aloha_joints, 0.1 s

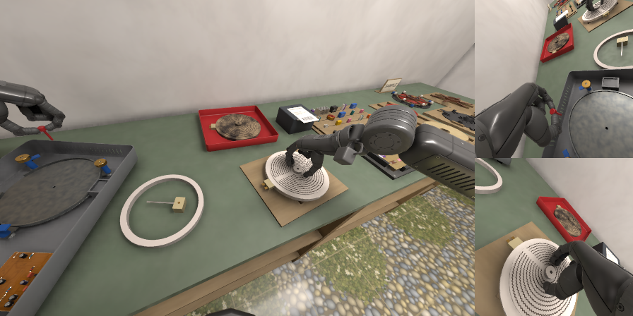R joints 105 77 -76 120 84 -64 18, 508 -280 45, 2 1 -100, 89 46 3, 42, tips 15 18 124, 23 75 125, 7 76 125, -10 40 66, -22 39 59. L joints 116 52 -73 60 110 -87 -46, 634 363 134, 0 0 -100, -54 84 0, 2, tips 18 -34 106, 19 -57 108, 7 -45 63, -10 -43 56, -22 -42 51. Torso joints 104. Base. Head -12 28. Camera 235 -18 388, 69 -18 -70, -19 -98 6
[2.019, 0.912, -1.281, 1.039, 1.921, -1.525, -0.798, 0.02, 0.018, -0.034, 0.106, 0.019, -0.057, 0.108, 0.007, -0.045, 0.063, -0.010, -0.043, 0.056, -0.022, -0.042, 0.051, 1.830, 1.338, -1.321, 2.101, 1.467, -1.109, 0.320, 0.43, 0.015, 0.018, 0.124, 0.023, 0.075, 0.125, 0.007, 0.076, 0.125, -0.010, 0.040, 0.066, -0.022, 0.039, 0.059, 0.104, 0.000, 0.000, 0.000, -0.201, 0.481]

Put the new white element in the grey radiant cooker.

[2.020, 0.910, -1.281, 1.036, 1.920, -1.526, -0.799, 0.00, 0.019, -0.038, 0.105, 0.019, -0.053, 0.105, 0.007, -0.045, 0.063, -0.010, -0.043, 0.056, -0.022, -0.042, 0.050, 1.824, 1.340, -1.325, 2.102, 1.463, -1.102, 0.319, 0.43, 0.015, 0.020, 0.125, 0.023, 0.075, 0.125, 0.007, 0.075, 0.125, -0.010, 0.041, 0.065, -0.021, 0.039, 0.059, 0.104, 0.000, 0.000, 0.000, -0.201, 0.481]
